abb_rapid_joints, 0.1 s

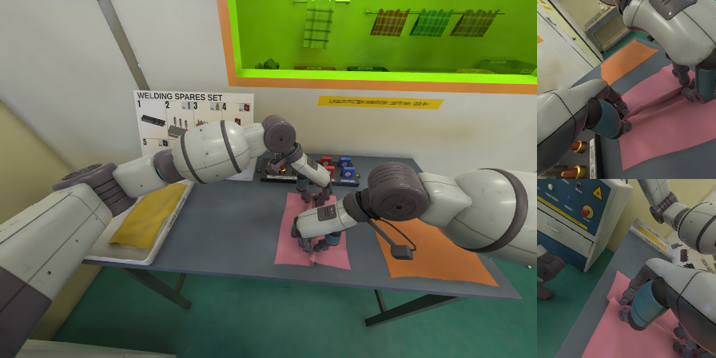R joints 104 62 -83 138 84 -53 -14, 467 -85 19, 1 0 -100, 6 100 0, 3, tips 22 37 152, 29 59 153, 6 63 153. L joints 99 30 -71 108 84 -67 -22, 627 -91 20, 1 1 -100, 5 100 1, 10, tips 22 -58 151, 30 -89 154, 6 -86 154. Torso joints 333. Base. Head 5 45. Camera 245 7 485, 71 6 -71, 9 -100 0
T_ROB_R: MoveAbsJ [103.9,62.1,-83.5,137.6,83.7,-53.2,-14.4], vmax, fine, tool0;
T_ROB_R: g_MoveTo 3.2;
T_ROB_R: Set_thumb [21.8,37.3,151.7];
T_ROB_R: Set_index [29.1,59.2,153.1];
T_ROB_R: Set_middle [6.3,62.7,152.6];
T_ROB_L: MoveAbsJ [99.0,30.3,-71.3,107.6,84.2,-67.4,-22.3], vmax, fine, tool0;
T_ROB_L: g_MoveTo 9.5;
T_ROB_L: Set_thumb [22.5,-57.6,151.2];
T_ROB_L: Set_index [29.6,-88.6,154.0];
T_ROB_L: Set_middle [5.7,-86.4,153.9];
Set_torso [333.2];
Set_base [0.0,0.0,0.0];
Set_head [5.0,45.0];

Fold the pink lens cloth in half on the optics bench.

T_ROB_R: MoveAbsJ [103.8,62.2,-83.5,137.5,83.8,-53.0,-14.6], vmax, fine, tool0;
T_ROB_R: g_MoveTo 61.5;
T_ROB_R: Set_thumb [21.8,14.0,153.0];
T_ROB_R: Set_index [30.1,103.4,154.4];
T_ROB_R: Set_middle [5.7,96.1,154.9];
T_ROB_L: MoveAbsJ [98.6,30.5,-71.2,107.5,84.3,-67.0,-22.8], vmax, fine, tool0;
T_ROB_L: g_MoveTo 80.0;
T_ROB_L: Set_thumb [21.1,-5.0,153.2];
T_ROB_L: Set_index [29.5,-110.9,154.5];
T_ROB_L: Set_middle [5.7,-108.8,154.5];
Set_base [0.0,-0.1,0.0];
Set_head [5.1,45.0];
